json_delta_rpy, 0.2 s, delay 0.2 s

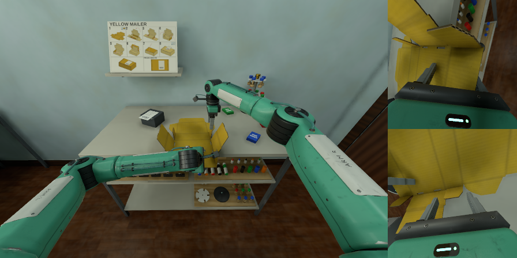R 771 -98 893, -8 1 -100, 100 0 -8, 72. L 595 -50 787, 63 -33 -70, -75 -3 -66, 80. Base. Head 0 35. Camera 141 0 1298, 82 0 -57, 0 -100 0

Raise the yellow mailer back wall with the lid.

{"left": {"position": {"x": -0.2, "y": 0.0, "z": 4.4}, "rotation": {"roll": -0.2, "pitch": 7.3, "yaw": 0.2}, "grip": 0.68}}
